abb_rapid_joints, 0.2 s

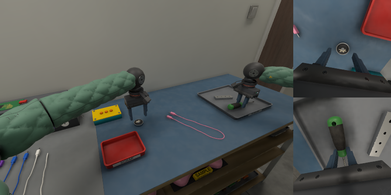R joints 126 94 -121 118 -90 95 -54, 552 -609 19, 0 0 -100, 98 -18 0, 26. L joints 98 25 -93 98 97 -89 -116, 765 -32 57, 0 -1 -100, 14 99 -1, 66. Torso joints 456. Base. Camera 267 210 487, 74 -44 -51, -53 -85 -4
T_ROB_R: MoveAbsJ [126.4,93.8,-121.4,118.4,-89.9,95.1,-54.4], vmax, fine, tool0;
T_ROB_R: g_MoveTo 25.8;
T_ROB_L: MoveAbsJ [98.0,25.1,-93.3,97.8,97.0,-88.6,-115.9], vmax, fine, tool0;
T_ROB_L: g_MoveTo 66.3;
Set_torso [455.5];
Set_base [0.0,0.0,0.0];

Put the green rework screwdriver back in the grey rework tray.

T_ROB_R: MoveAbsJ [126.5,93.6,-121.3,118.3,-89.8,95.2,-54.4], vmax, fine, tool0;
T_ROB_R: g_MoveTo 10.5;
Set_base [0.0,-0.1,0.0];
